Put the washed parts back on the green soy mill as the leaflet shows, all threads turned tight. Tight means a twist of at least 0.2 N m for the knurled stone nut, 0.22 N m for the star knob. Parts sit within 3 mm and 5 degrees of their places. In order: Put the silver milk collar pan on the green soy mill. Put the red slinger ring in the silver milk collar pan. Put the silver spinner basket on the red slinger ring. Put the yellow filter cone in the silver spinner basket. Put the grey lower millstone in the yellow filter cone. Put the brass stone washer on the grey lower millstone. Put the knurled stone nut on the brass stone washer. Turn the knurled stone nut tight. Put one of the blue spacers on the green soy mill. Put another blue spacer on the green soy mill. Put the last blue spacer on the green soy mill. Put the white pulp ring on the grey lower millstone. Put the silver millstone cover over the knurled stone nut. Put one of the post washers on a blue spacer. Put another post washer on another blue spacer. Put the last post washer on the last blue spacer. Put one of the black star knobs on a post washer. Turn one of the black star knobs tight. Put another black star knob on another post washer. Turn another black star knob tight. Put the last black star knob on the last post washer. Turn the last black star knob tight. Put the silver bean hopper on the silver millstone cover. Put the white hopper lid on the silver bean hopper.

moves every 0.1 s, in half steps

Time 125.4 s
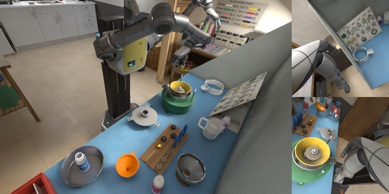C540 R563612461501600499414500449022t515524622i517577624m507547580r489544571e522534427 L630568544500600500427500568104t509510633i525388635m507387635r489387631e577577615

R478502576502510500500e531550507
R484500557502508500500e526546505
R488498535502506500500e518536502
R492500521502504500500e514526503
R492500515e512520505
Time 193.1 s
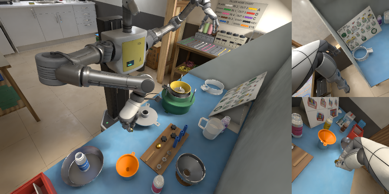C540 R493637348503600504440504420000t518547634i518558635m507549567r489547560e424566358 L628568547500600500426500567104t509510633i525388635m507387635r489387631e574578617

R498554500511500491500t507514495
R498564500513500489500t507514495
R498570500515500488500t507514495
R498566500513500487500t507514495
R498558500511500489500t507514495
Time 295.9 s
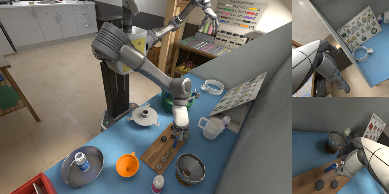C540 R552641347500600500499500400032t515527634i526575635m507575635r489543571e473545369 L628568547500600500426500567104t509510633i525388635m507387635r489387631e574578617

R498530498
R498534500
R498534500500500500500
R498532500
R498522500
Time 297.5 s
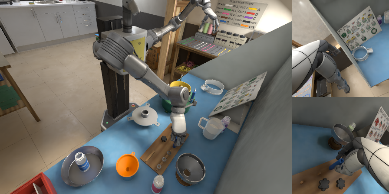C540 R552652347500600500499500400016t516536634i526567636m506569635r489543571e477551368 L628568547500600500426500567104t509510633i525388635m507387635r489387631e574578617

R498500500t501504500i500494500m500496500
Rt501505500i500494500m500496500
Rt500500499i500499500m500496501
Rt500500499m500495500
Rt500503499i499497499m500500499
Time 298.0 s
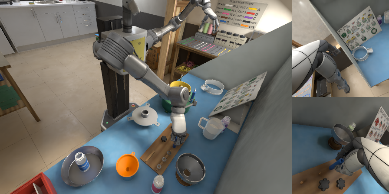C540 R552652347500600500499500400012t516536634i526564636m506563636r489543571e477551368 L628568547500600500426500567104t509510633i525388635m507387635r489387631e574578617

Rt501510498i499494498m500499498r500500499
Rt502514497i499493498m500497498r500500497
Rt501510498i499494499m500497499
Rt501510497i498493498m500496499r500500497
R496494500t501511497r500500497
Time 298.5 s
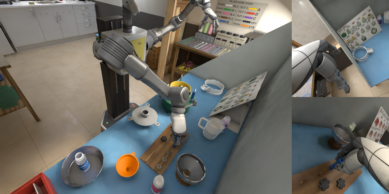C540 R552652347500600500499500400009t517538635i526563636m507564635r489543568e477551368 L628568547500600500426500567104t509510633i525388635m507387635r489387631e574578617

R496488500t501511496r500500497
R498480500t501511496m500496498r500500497
R498474500t501512496i499492497r500501497
R498464500t501512496r500501497
R498458500t501512496r500501497
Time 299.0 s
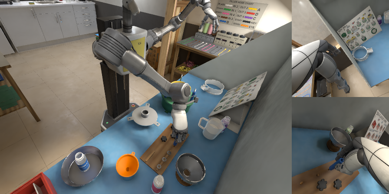C540 R552645347500600500499500400009t517539634i527563636m507564635r489544563e475548368 L628568547500600500426500567104t509510633i525388635m507387635r489387631e574578617

R496460500t501512496r500501498
R496466500t501512496
R498478500t501513496i498492497m500496498r500502499
Rt501513496
Rt501513496m500495498
Rt501513496i498491497
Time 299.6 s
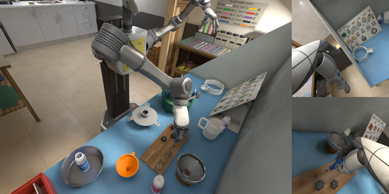C540 R552639347500600500499500400008t517539634i527563636m507564635r489547560e473545369 L628568547500600500426500567104t509510633i525388635m507387635r489387631e574578617

R498494500t501514496
R498472500500490500500t501514496e491482505
R498444504500480500500t501514495i497491497
R499418514500474500500t501514495
R499408528500468500500t501514495
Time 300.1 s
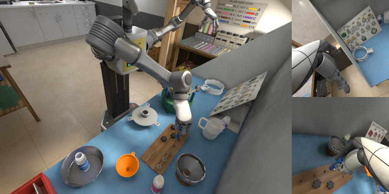C540 R552629348500600500511500401008t517539634i526563636m507564635r489547560e467539370 L628568547500600500426500567104t509510633i525388635m507387635r489387631e574578617

R505412547500466498500t501514496i498490497e462456516
R509422563500466498500t501514496e472458519
R512438580500466500500t501514496e482466518
R512452590500464500500t501514495e490472517
R514462596502464500500t501514495e498476518
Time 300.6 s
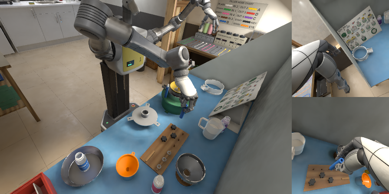C540 R555610367501600499543499410008t517539635i526563636m507564635r489547560e460528375 L628568547500600500426500567104t509510633i525388635m507387635r489387631e574578617

R514468598502466498500t501514495e504478519
R514472598502466498500t501514495
R514472598502464500500t501514495
R516472598502464500500t501514495
R515472600502466498500t501514495e518480522
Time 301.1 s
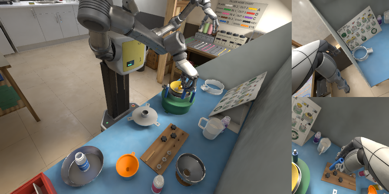C540 R560602394501600500570499429008t517539634i526563636m507564635r489547560e462523380 L628568547500600500426500567104t509510633i525388635m507387635r489387631e574577617

R516472598502466498500t501514495e519478526
R513472600502466498500t501514496e522482524
R514472598502466500500t501514496e525484525
R514470598502464500500t501514496e527484525
R516472598502464498500t501514495e527486527
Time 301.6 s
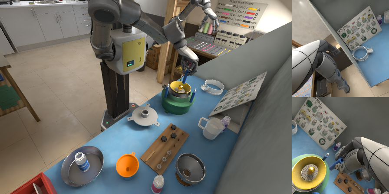C540 R565594421501600501590499455008t517539634i526563636m507564635r489547560e467517387 L628568547500600500426500567104t509510633i525388635m507387635r489387631e574577617

R516472598502466498500t501514495e531486529
R514476598502466498500t501514495e535490530
R513482600502464498500t501514495e539494528
R514500596502466498500t501514495e548502525
R513518586502468500500t501514495e552512520
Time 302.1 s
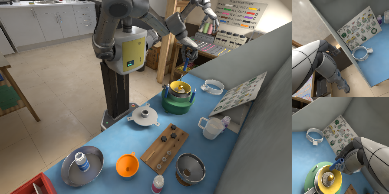C540 R570590448502600502599498487008t517539634i526563636m507564635r489547560e477514395 L628568547500600500426500567104t509510633i525388635m507387635r489387631e574577617

R510542561502470500500t501514496i497490496e550528503
R505558533502476498500t501514496e542538486
R499550512502486498500t501514496
R496534502t501515495
R496518500t501515495
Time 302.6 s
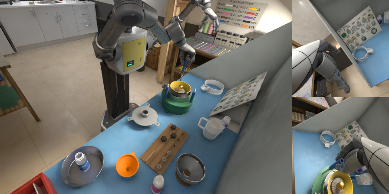C540 R572602457501600503600499505008t517538635i526563636m507563635r489547560e486521394 L628568547500600500426500567104t509510633i525388635m507387635r489387631e574577617

Rt501515495
R498498500502500500500t501514495
Rt501514495
Rt501514495
Rt501514495
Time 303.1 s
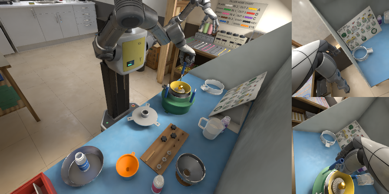C540 R572603457501600504600499505008t517538634i526563636m507563635r489547560e487522393 L628568547500600500426500567104t509510633i525388635m507387635r489387631e574577617

R496500498498500498500t501514496m499496499
R498500498496500498500t501514496
R498502500t501514496
R496506502t501514495
R496508500t501514495
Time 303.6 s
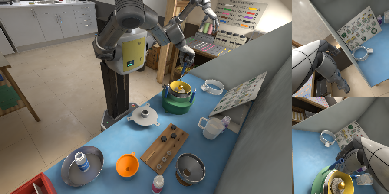C540 R572604457502600502600498505008t517539634i525563636m506563635r489547560e487522393 L628568547500600500426500567104t509510633i525388635m507387635r489387631e574577617

R498506500t501514495
R498504500t501514495
R496504500t500514495
R496506500t500514495
R496506500t500514496
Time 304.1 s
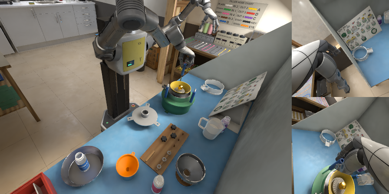C540 R573605457502600502600498505008t517539634i525563636m506563635r489547560e488524393 L628568547500600500426500567104t509510633i525388635m507387635r489387631e574577617

Rt500514496
Rt500514496
Rt500514495
Rt500514495
Rt500514495
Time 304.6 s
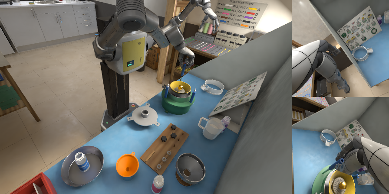C540 R572606457502600502600498505008t517539634i525563636m506563635r489547560e488524392 L628568547500600500426500567104t509510633i525388635m507387635r489387631e574577617

R498504500t500514495
R498510500t500514495
R496516500t499514495
R496522500t499514496
R496534500t499514496
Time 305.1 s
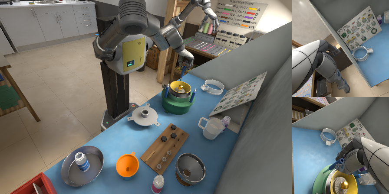C540 R573611457502600502600498505008t517538634i525563636m506563635r489547560e490527391 L628568547500600500426500567104t509510633i525388635m507387635r489387631e574577617

R496546500t499514496e525532493
R498554500t499514495e529540491
R498558502t499514495e532548487
R496556500t499514495e530548487
R496548500t499514495
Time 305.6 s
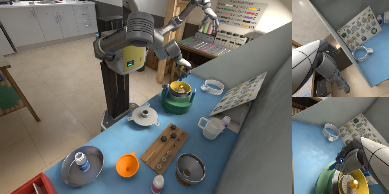C540 R572626457502600502600498505008t517539634i525563636m506563635r489547560e497537388 L628568547500600500426500567104t509510633i525388635m507387635r489387631e574577617

R496534500t499514496
R498520498t499513496
R498510498t498513496
R496506500t498514495
R496504500t498514495
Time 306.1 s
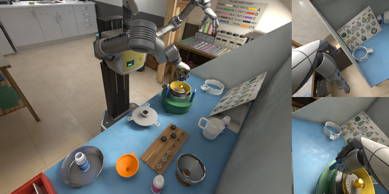C540 R572630457502600502600498505008t517539634i525563636m506563635r489547560e500543387 L628568547500600500426500567104t509510633i525388635m507387635r489387631e574577617

R498502500t498514495
R498502500t498513496
R496502500t498513496
R496504500t498513496
Rt498510497i499492497m500497499
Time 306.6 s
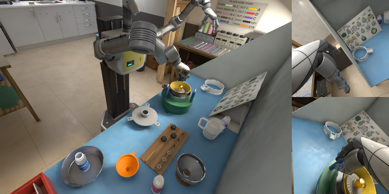C540 R572632457502600502600498505008t517538634i525563636m506563635r489547560e501544386 L628568547500600500426500567104t509510633i525388635m507387635r489387631e574577617

Rt499503499i500497499m500499499
Rt500499500i500501500m500501500
hold
R498500500t500499500i499501500m500501500
Ri499501500m500501500
Rt500497500i500503500m500503500
Rt499493499i500507499m500507500r500499503
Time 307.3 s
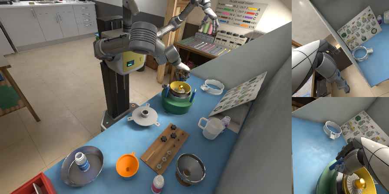C540 R572632457502600502600498505014t516536635i525566636m506566635r489547560e501545386 L628568547500600500426500567104t509510633i525388635m507387635r489387631e574577617

Rt499492499i500509499m500509500r500499506
Rt499494500i500506500m501506500r500499506
Rm501502500r500499506
Rr500498505
hold
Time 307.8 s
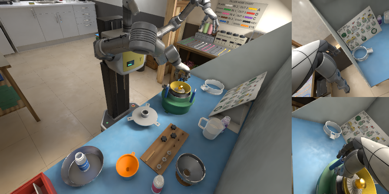C540 R573632457502600502600498505030t515528634i525574636m507573635r489544569e501545386 L628568547500600500426500567104t509510633i525388635m507387635r489387631e574577617

Rr500499502
hold
hold
R496474500
R496448500
R496434500e474442517
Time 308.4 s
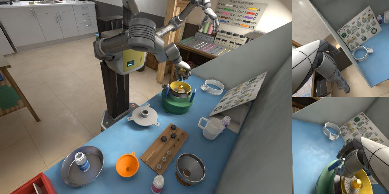C540 R572627457502600502600498505030t515528634i525574636m507573635r489543571e499540387 L628568547500600500426500567104t509510633i525388635m507387635r489387631e574577617

R498432498t500499500i500501500m500502500e472440521
R501436492500508500500t499495500i500505500m500505500e472446521
R504442478500518500500t499492500i500508500m500509501
R514460449500530500500t498490500i500510500m500510501
R524480422498538500500t499491500i500509500m500509500
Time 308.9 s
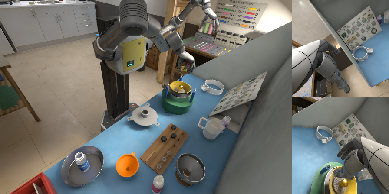C540 R574611452503600502600498492045t514520634i525582636m507582636r489543571e490528391 L628568547500600500426500567104t509510633i525388635m507387635r489387631e574577617

R530492407498542500500e492496495
R531496401500546500500e496500498
R531498399500548498500m500501500e500504498
R531500399498548498500e508506501
R531500397498548500500
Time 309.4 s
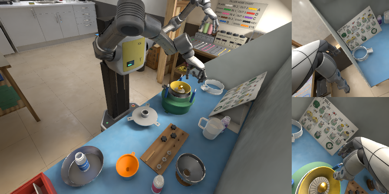C540 R583610425503600501587498451057t513514634i525587636m507587635r489543571e489528389 L628568547500600500426500567104t509510633i525388635m507387635r489387631e574577617

R531500399498546500500
R531502399498546500500
R531506399498548500500e531518511
R531520403496548500500e541524514
R530536409496548500500e547538511
